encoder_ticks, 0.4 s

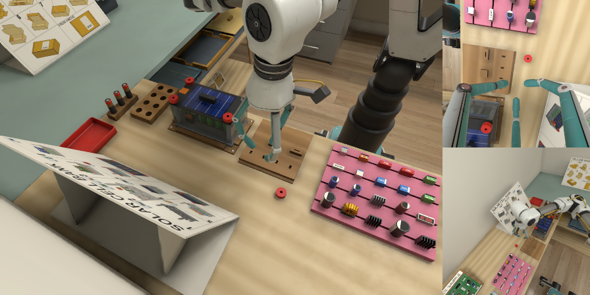R joints 91 57 -71 121 95 -105 86, 530 -249 942, -1 0 -100, 92 -38 0, 37, tips 0 -24 200, 22 12 199, -22 13 200. Torso joints 271. Base. Camera 872 -144 1409, -52 -32 -79, -45 89 -7
3082,2695,1240,3420,3128,859,3031,37,0,-24,200,22,12,199,-22,13,200,271,0,0,2048

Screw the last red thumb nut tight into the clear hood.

3039,2606,1196,3379,3054,905,2465,38,0,-25,199,22,12,199,-22,13,200,272,0,0,2048
